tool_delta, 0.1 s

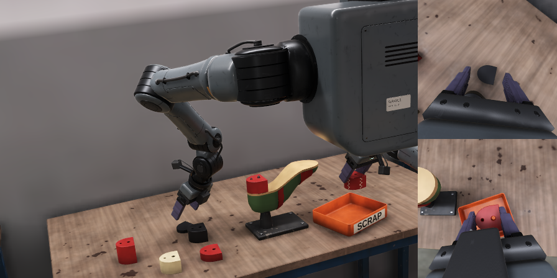R 374 621 1504, -28 82 50, 88 1 48, 53. L -141 691 1513, -42 83 37, 67 1 75, 73. Base. Camera 1524, -3 30 95, 100 10 0

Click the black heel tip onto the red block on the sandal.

R500500500500500500491 L495500515495500505500 B500500500
